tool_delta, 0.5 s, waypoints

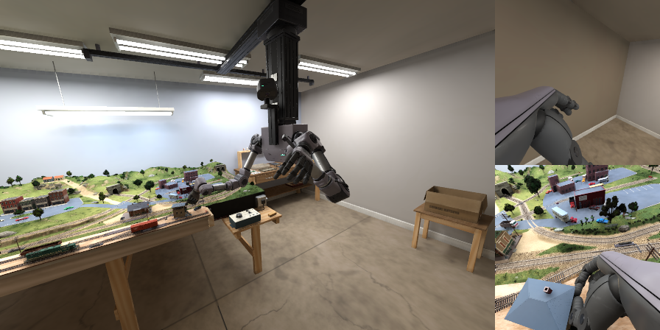R -489 497 1145, -55 74 -38, -19 34 92, 0, tips 15 38 108, 21 53 110, 5 44 71, -11 40 63, -27 38 57. L 100 139 512, -69 65 -30, -13 30 95, 96, tips 15 12 123, 26 -105 124, 5 -106 125, -16 -106 122, -40 -102 103. Base. Camera 566, -1 19 98, 100 6 0

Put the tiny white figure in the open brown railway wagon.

R502499499497508504500t500502499i500498499m500500500r500500500l500500500 L500500500
